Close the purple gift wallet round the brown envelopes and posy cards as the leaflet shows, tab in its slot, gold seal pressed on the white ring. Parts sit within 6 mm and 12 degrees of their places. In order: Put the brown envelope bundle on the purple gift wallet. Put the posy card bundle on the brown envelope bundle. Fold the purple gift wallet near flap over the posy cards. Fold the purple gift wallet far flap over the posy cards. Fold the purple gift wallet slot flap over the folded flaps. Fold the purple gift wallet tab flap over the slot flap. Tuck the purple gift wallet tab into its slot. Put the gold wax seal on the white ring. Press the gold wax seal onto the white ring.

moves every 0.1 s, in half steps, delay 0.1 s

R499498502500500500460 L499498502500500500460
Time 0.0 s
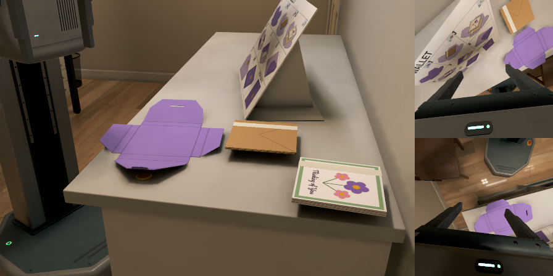C526 R427551450500600500560500580128e356497405 L519533517500600500440500420128e512479601

R507502500500494500460 L498504496500484500460
R519510495500486500460 L495516485500458500460
R537518489500474500460 L491530472500424500460
R551526484500464500460 L486542460500394500460e494492462
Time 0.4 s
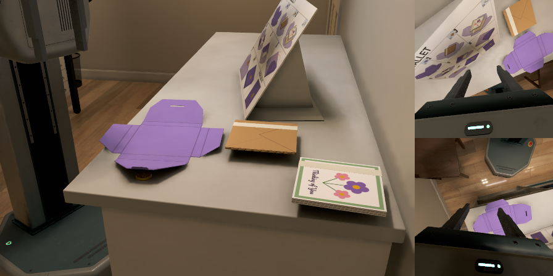C526 R429552450500600500556500583070e357497405 L519534516500600500451500413064e512479600

R562532481500456500460 L483550451500374500460e489486455
R568536479498452499460 L477552447498362499463
R568538479498450499485 L473554447498358499500
R566538478499450497500 L470554448498356499500e486486445
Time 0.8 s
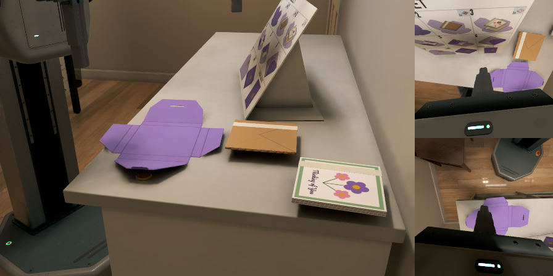C526 R440558446499600500531500595000e367502405 L516543507500600500528500404000e510477592

R565538475499450497500 L470554448500356500500e481484441
R566538474499450497500 L471552446498356499500e479482437
R565538471498450499500 L471552446498354499500e478484434
R565538471498450499500 L474552445498354499500e476486430
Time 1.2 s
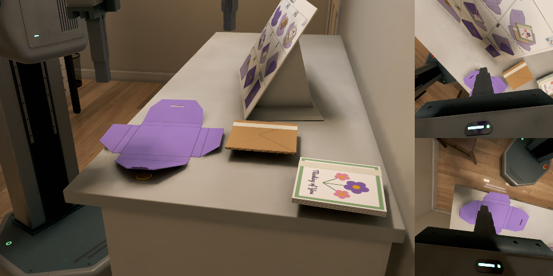C526 R449563442500600500507500600000e372506406 L512551499500600500583500445000e508474585

R565536471498450499500 L479554444498354499500e473490427
R565536471498450499500 L483554442498356499500e471494423
R566534469499450497500 L488554442498356499500e468496419
R568534470499450497500 L492552442498356499500e467500418
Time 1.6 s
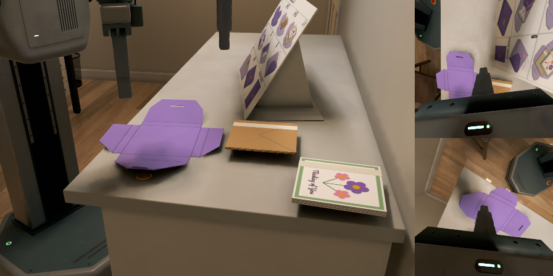C526 R460570437499600500479500598000e380510407 L509560490500600501597500523000e503472574

R568532470499452497500 L498552443498356499500e466504415
R569532473498452499500 L501552443498356499500e464510414
R568530475498452499500 L508554442498356499500e466518415
R568530475498452499500 L514552444498358499500e468526416
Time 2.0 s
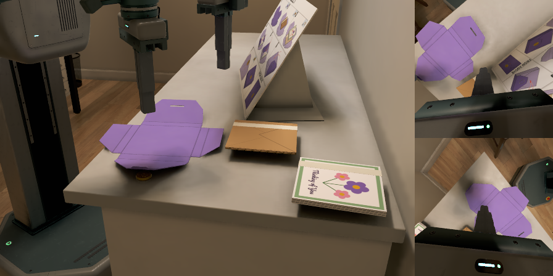C526 R472575432500600501453499588000e388514410 L508569480500600501551499586000e497471561

R568530475498450499500 L520550445498360499500e487548430
R569530477498450499500 L526550448498360499500e512576447
R568530479498452499500 L530550453498362499500e534602462
R567530481498454499500 L534550457498366499500e540614470
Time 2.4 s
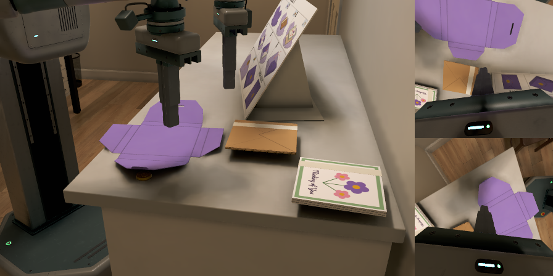C526 R483581427499600501431499572000e398517415 L511578470500600500475500597000e494477549

R557530485499458497500 L532546468500380500500e528596472
R543526490499466497500 L526540478500400500500e512568472
R526522494499476497500 L517528487498428499500e501540478
R513512498
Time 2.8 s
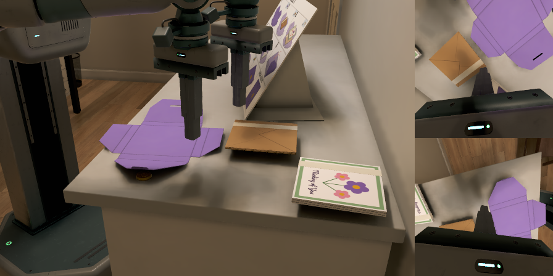C526 R492586425500600501416499555000e406520420 L517586465499600500421499562000e499491545

R504504500498494499500 L503504499498482499500
hold
L499498502500498500500
hold
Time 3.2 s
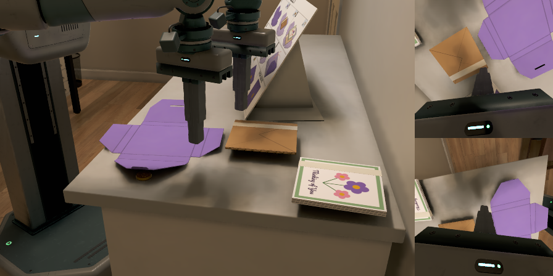C526 R493587424500600500414500551000e407521421 L517587464500600500414500551000e499493544

hold
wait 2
R498496503 L498498503
R498494503 L497496505
hold
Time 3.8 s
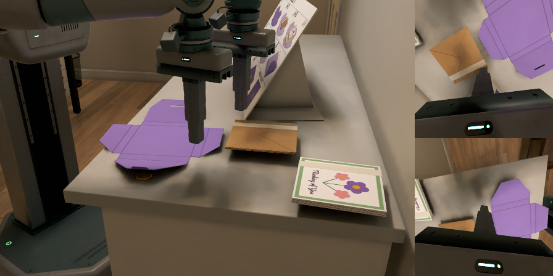C526 R493587424500600500414500551000e407521421 L517587464500600500414500551000e499493544

hold
hold
hold
B501497503
B504487512
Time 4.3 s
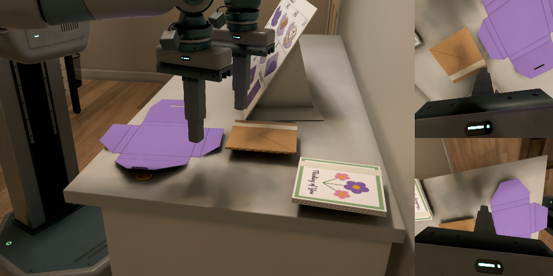C526 R493587424500600500414500551000e407521421 L517587465500600500414500551000e499493544

B508474526
B513461538
B517451546
B519445552
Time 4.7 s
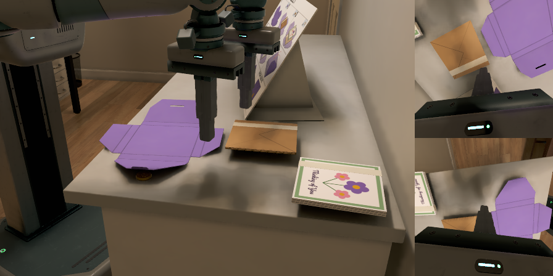C526 R499586425500600500411500545000e414521414 L521587466500600500411500545000e497493544

B520444555
B520446554
B518451550
B514459541
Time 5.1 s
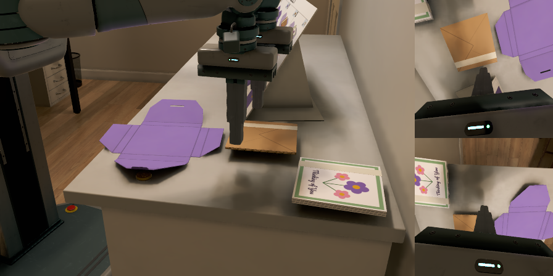C526 R514587422500600500405500530000e431521399 L528587467500600500405500530000e492493540

B510470530
B505483517
hold
hold
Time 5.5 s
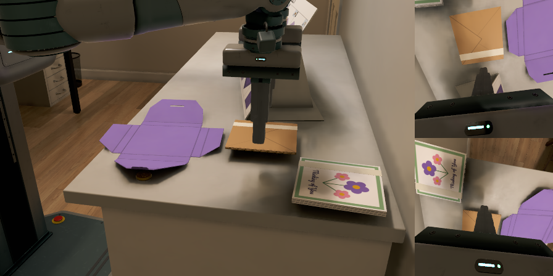C526 R523587423500600500402500521000e443521392 L532587469500600500402500521000e489493539

hold
hold
hold
hold
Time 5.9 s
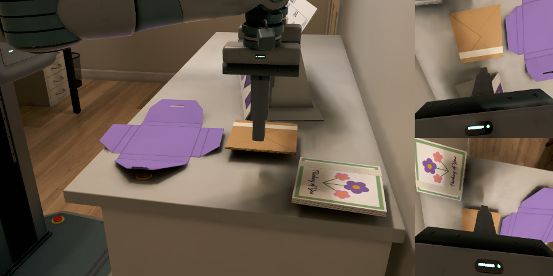C526 R522586424500600500402500521000e443521393 L532587470500600500402500521000e489493539

hold
hold
R500512504 L498512499
R501528505 L498528492
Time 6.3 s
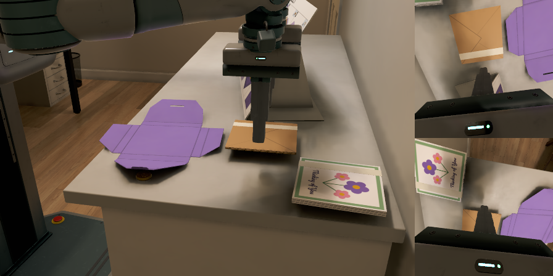C526 R522587423500600500402500521000e442521392 L532587469500600500402500521000e489493539

R501540505 L499540490
R501538505 L499540490
R499532506 L498532492
R499522509 L497522494e507534488
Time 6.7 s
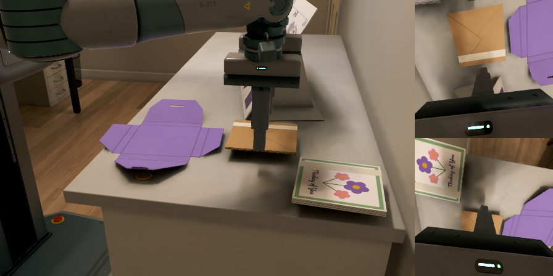C526 R523592424500600500402500521000e443524393 L532592468500600500402500521000e490496537

R499514509 L495514493e507532492
R500506512 L495508493e507532495
R500502512 L497502494
R498500511 L497500494
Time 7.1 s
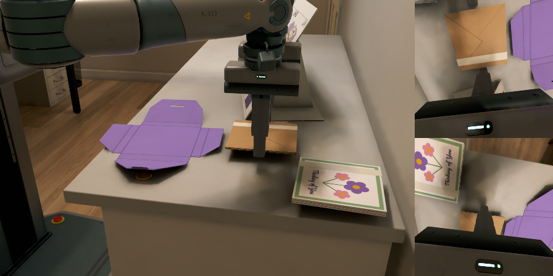C526 R523595425500600500402500521000e443526393 L532595466500600500402500521000e491500536

hold
R499498506
hold
hold
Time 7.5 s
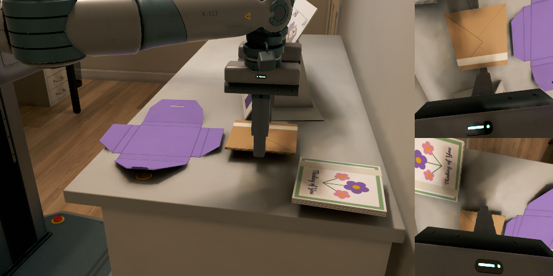C526 R523595426500600500402500521000e444526394 L532595466500600501402500521000e491501536

R498486508 L493486496
R493472508 L489472498
R478454510503498499500 L474454501497498501500
R459442515503496499500 L453442505
R431444520e469470459 L422444510497496501500
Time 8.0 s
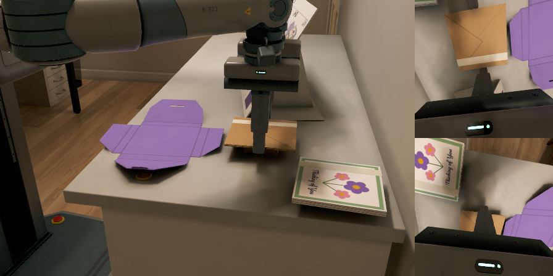C526 R522593426500600499402500521000e443525393 L531593466500600501402500521000e490499537

R404454525500494500500 L396454516498496499500
R386470529502494501500 L376470518499494502500
R378484531502494501500 L368482520499494502500
R375492532503494499500 L365492521
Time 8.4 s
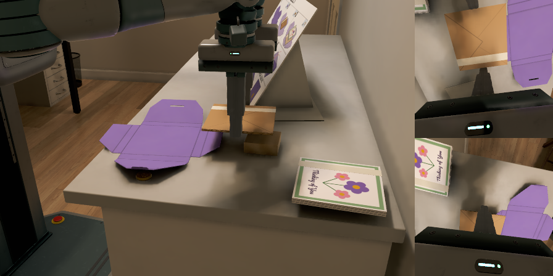C526 R509585428500600499402501518000e436520385 L517585469501600501402501518000e488487543

R375496532502494501500 L365498521499496502500
R378496531503494502500e453498454 L370498521499496502500
R386496529 L378494519497496501500e462428490
R404492525503496502500 L396490516496496502500e450420475
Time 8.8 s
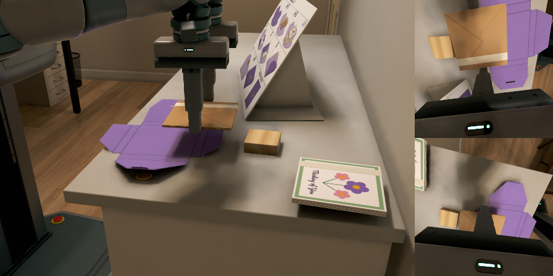C526 R490585432501600499401501515000e427520375 L497585473501600501401501516000e484477546

R424492523 L417490512e445424468
R451492517 L448492507e460452477
L473494503499498502500e480478486
hold
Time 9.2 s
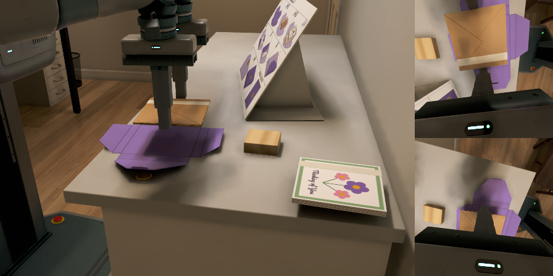C526 R477584435500600499401501514000e422519371 L483584475501600501401500514000e475465543

hold
hold
hold
R494508510 L491510499e499504490
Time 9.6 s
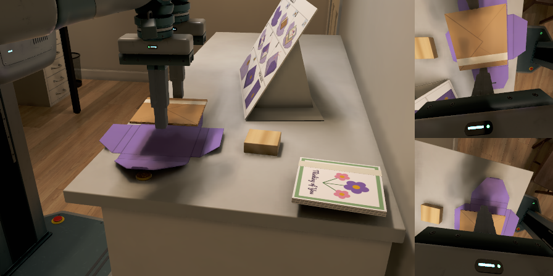C526 R476584435500600499401500514000e422519370 L482584476500600501401500513000e474464542

R489524512 L486526501e492502477
R478546515 L476546505e485498459
R472560516 L469560505e478498446
R472566516 L472564505e480504440
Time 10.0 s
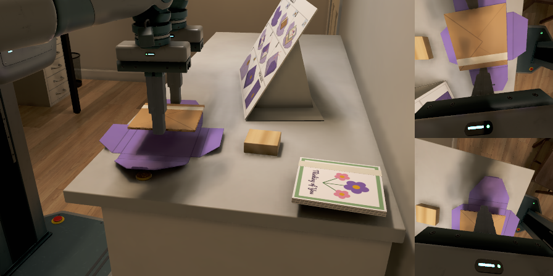C526 R474589436500600499401500514000e421521370 L479589476500600501401500513000e473463539

R478564515 L477562503e485512443
R487550511 L486550501e493516457
R494536510 L491538499e499516469
R499522509 L497524498e502514480
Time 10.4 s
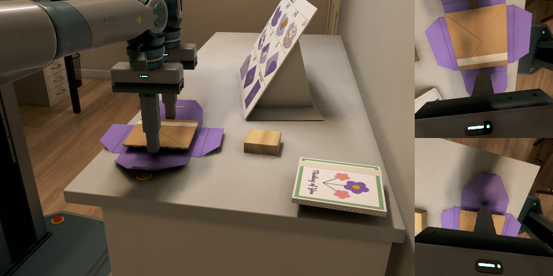C526 R470599437500600499401500514000e421526369 L476599477500600501401500513000e470464530

R499512509 L498514496
R498506508 L498506496
hold
hold
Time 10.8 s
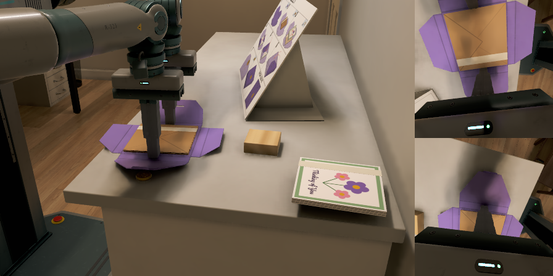C526 R470601437500600499401500514000e421528369 L476601477500600501401500513000e469465527

hold
R501496503 L499496502
R499494497 L501494505
R502480497502500497500 L503482506497500498500
R506466494500500496500 L507468504498500496500
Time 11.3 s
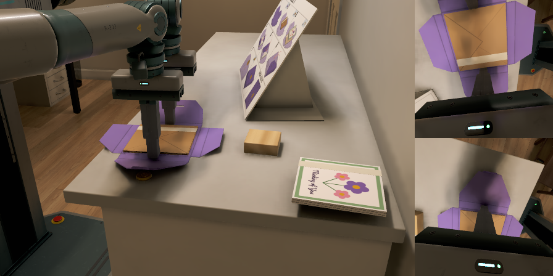C526 R470601437500600500401500514000e420528369 L476601477500600501401500513000e469465527

R522448490501498491500 L520450498498500492500
R541438482499498490500 L538440490499500490500
R566444469498498487500 L566442478498498487500
R591454458497498485500 L589454471497498485500
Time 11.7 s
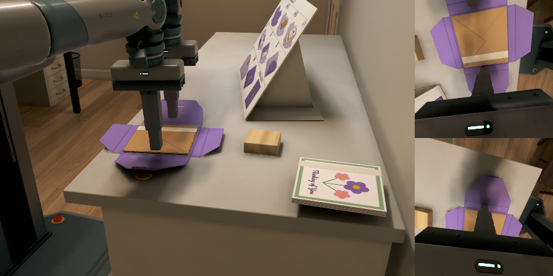C526 R473595435504600500401503513000e419525368 L479595477503600500401503513000e467461530

R607470451497498485500 L606470465497498485500
R614482448498498483500 L612482463498498483500
R611486449498498483500 L612488463498498483500
R604488449497500482500e519496516 L603488465497498485500
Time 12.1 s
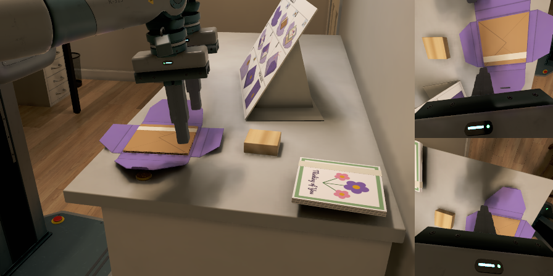C526 R492589426512599499401512512000e421523369 L497589471512599499401512512000e468463529

R587486458497500485500e519494516 L588486472496498486500
R567484468497500489500e517494515 L568486479497500489500
R542486483498498492500 L541488489
L519492495
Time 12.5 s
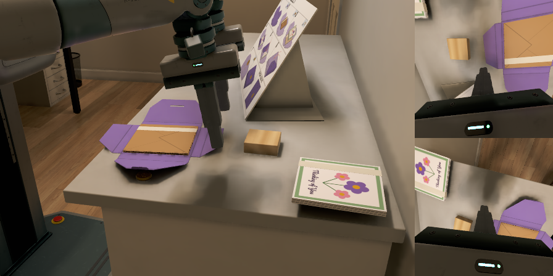C526 R504587420519598498402519511000e423522371 L510587466518598498402518511000e470466528

L505496499499500497500
hold
R499498502
hold
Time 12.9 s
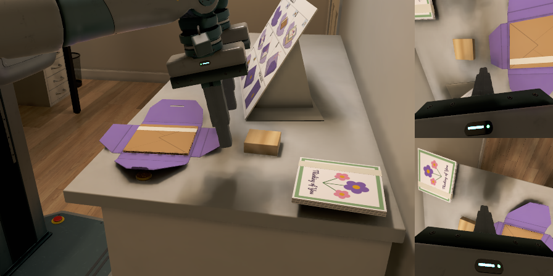C526 R507586418521598498403521511000e423522371 L512587465520598497403520511000e470467527

hold
L498498503 B501500499
B507498492
B518495479
B530492466
